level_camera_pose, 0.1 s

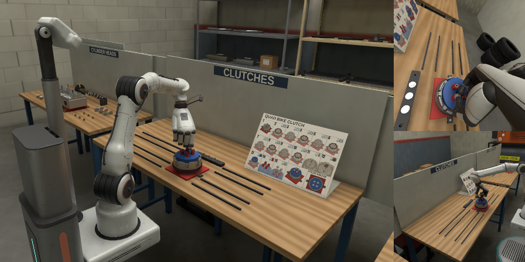R -39 636 1429, -5 98 18, 25 19 -95, 0, tips 23 51 154, 26 81 157, 9 62 101, -14 57 90, -30 56 81. Base. Camera 755, 1 36 93, 100 -2 0
R490659607495598518525519405000t500500500i500500500m500500500r500500500l500500500 B500500500

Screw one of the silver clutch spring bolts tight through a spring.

R490660608501598518494518402000t502504499i501495497r500501499
